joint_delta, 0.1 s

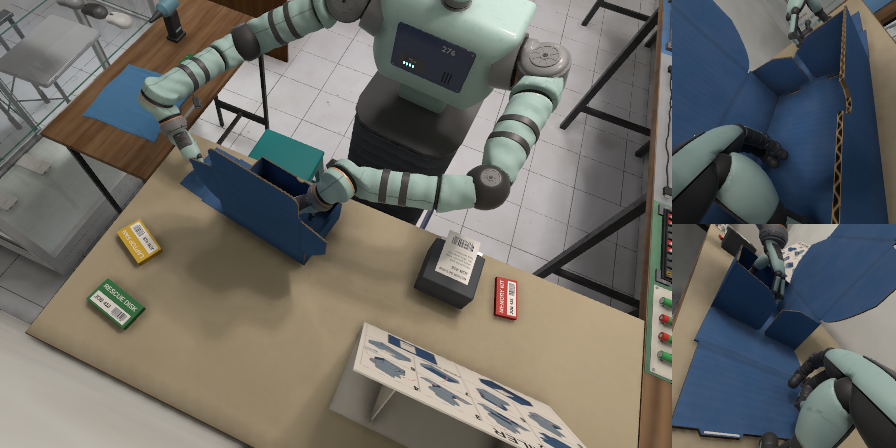R joints 29 54 -3 69 128 -93 -35, 512 -396 6, 2 26 -97, 56 80 22, 33, tips 12 8 91, 13 70 92, 5 37 63. L joints 85 21 -79 78 75 -54 50, 519 -119 14, -1 -3 -100, -65 76 -1, 66, tips 12 0 104, 18 -78 105, 3 -79 105. Torso joints 231. Base. Camera 929 128 905, -45 -15 -88, -47 88 9

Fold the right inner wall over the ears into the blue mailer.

R503499502495515495503499t501500501i500500500m500500500 L492494496487502509486499t501497501i500500500m501494501 T499 B500500500
